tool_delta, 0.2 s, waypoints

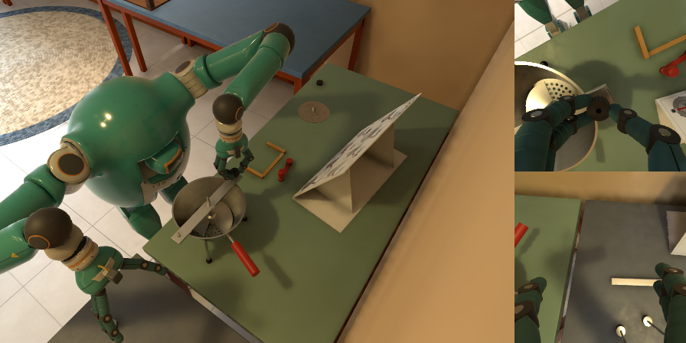R -260 718 240, 46 85 -24, -46 0 -89, 126, tips 0 -75 146, 12 74 147, -12 74 147. L -83 787 631, 0 100 0, 90 0 43, 17, tips 0 17 145, 12 -18 146, -12 -15 146. Base. Camera 967, -2 78 62, 100 2 0

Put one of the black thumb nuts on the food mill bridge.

R500500500t500500500i500500500m500500500 L500500504500500500485t500483493i500516494m500512495 B500500500
